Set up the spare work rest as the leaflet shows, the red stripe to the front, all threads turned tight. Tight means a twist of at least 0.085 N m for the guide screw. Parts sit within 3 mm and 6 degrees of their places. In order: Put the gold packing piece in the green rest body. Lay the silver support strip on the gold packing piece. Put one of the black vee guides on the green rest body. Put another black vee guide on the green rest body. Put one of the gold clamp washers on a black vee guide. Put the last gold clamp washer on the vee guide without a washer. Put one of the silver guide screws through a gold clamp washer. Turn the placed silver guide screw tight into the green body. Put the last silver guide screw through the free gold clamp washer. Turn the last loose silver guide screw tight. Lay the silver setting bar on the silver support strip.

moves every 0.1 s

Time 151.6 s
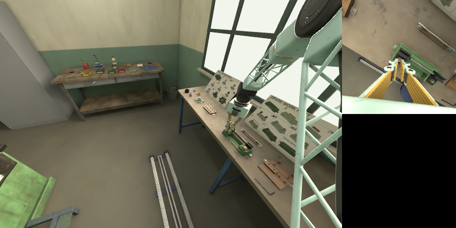C539 R613660405500600499564499423008e588491328

R498500504501540500500
R498500504501540500500
R499500504501540500500
R500500504501540500500
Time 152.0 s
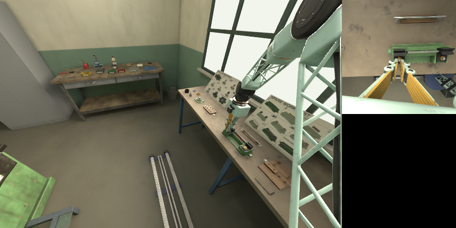C539 R612661407500600499507499400008e587492329

R501500504501540500500
R501500504501539500500
R501500503501533500500
R501500502501525500500
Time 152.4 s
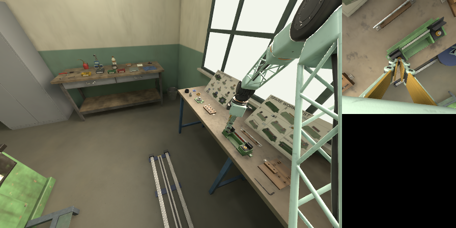C539 R613661409500600499455499411008e588493329

R501500501501514500500
R501500500501505499500
hold
hold
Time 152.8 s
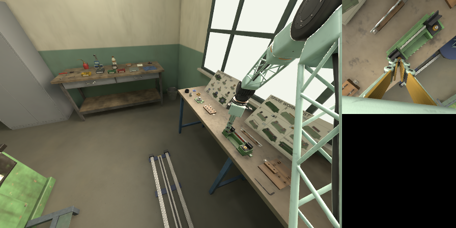C539 R613661409500600501447501415008e588492329

R500500499499491500510
R499500498500481500504
R499500497500470500500
R499500496500463500500
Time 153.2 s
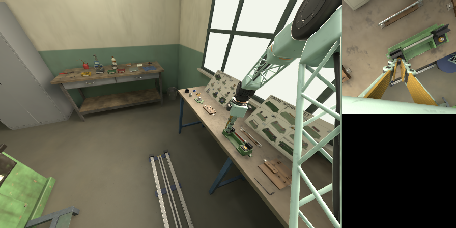C539 R612661408500600501479501402013e588492329

R499500496499460500500
R500500495499460500500
R501500496500460500500
R502500496500460500500
